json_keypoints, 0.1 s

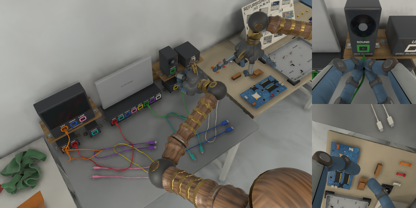R 653 -332 197, 0 0 -100, 86 -51 0, 28, tips 0 -24 163, 145 0 158, 0 24 163, -146 0 157. L 821 -70 168, 88 -1 -47, 33 -71 63, 6, tips 0 13 179, 13 0 179, 1 -13 179, -13 1 179. Base. Camera 87 520 1184, 52 -31 -80, -56 -83 -5
{"right": {"points": [653.1, -332.6, 317.2, 632.3, -320.0, 197.2, 673.6, -344.2, 197.1], "thumb": [0.0, -23.5, 162.6], "index": [145.2, 0.2, 157.9], "middle": [-0.1, 23.9, 163.1], "ring": [-146.0, -0.2, 157.5]}, "left": {"points": [715.0, -68.9, 224.4, 825.1, -79.5, 176.0, 816.5, -60.9, 159.5], "thumb": [0.0, 12.6, 179.1], "index": [12.6, -0.2, 179.0], "middle": [1.0, -13.3, 179.4], "ring": [-13.4, 1.0, 179.3]}, "base": [0.0, 0.0, 0.000]}

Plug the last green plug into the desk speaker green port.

{"right": {"points": [652.7, -331.6, 317.9, 632.1, -319.2, 198.0, 673.0, -343.2, 197.8], "thumb": [0.0, -23.6, 162.6], "index": [144.7, 0.2, 158.4], "middle": [-0.1, 24.0, 163.0], "ring": [-145.3, -0.2, 157.7]}, "left": {"points": [714.7, -67.1, 224.2, 823.8, -75.5, 173.9, 817.3, -61.3, 161.4], "thumb": [0.0, 12.3, 178.5], "index": [11.9, -0.4, 178.7], "middle": [-5.0, -3.3, 173.9], "ring": [-3.4, -4.0, 174.3]}, "base": [0.0, 0.1, 0.000]}
